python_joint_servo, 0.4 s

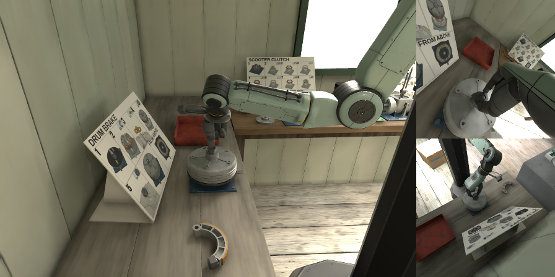R joints 25 14 85 -37 -95 81, 487 -327 135, 0 0 -100, -36 -93 0, 13, tips 19 34 149, 20 78 150, 8 53 90, -14 49 79. Torso joints 796. Camera 729 441 575, -25 -85 -45, -96 29 0
arm.servo_j([0.443, 0.248, 1.489, -0.647, -1.658, 1.409])
arm.gripper.move(0.013)
arm.move_thumb(0.019, 0.034, 0.149)
arm.move_index(0.020, 0.078, 0.150)
arm.move_middle(0.008, 0.053, 0.090)
arm.move_ring(-0.014, 0.049, 0.079)
torso.move(0.796)

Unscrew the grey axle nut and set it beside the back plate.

arm.servo_j([0.485, 0.149, 1.621, -0.571, -1.461, 1.069])
arm.gripper.move(0.000)
arm.move_thumb(0.021, 0.053, 0.143)
arm.move_index(0.024, 0.059, 0.144)
arm.move_middle(0.008, 0.052, 0.086)
arm.move_ring(-0.014, 0.049, 0.076)
